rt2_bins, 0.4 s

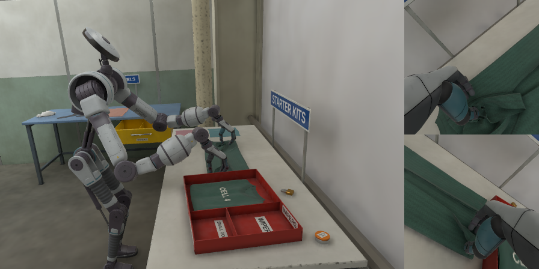R 725 -276 838, -15 0 -99, 99 -1 -15, 35, tips 22 30 154, 30 86 155, 6 86 155. L 847 218 846, -14 2 -99, -98 14 14, 35, tips 21 -30 153, 30 -86 154, 6 -85 154. Base. Camera 609 -1814 1539, 3 96 -29, 100 -4 -4

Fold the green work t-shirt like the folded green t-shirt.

0 133 128 128 128 120 128 181 128 128 128 128 128 128 128 128 128 133 128 129 127 119 128 181 128 128 128 128 128 128 128 128 128 128 128 128
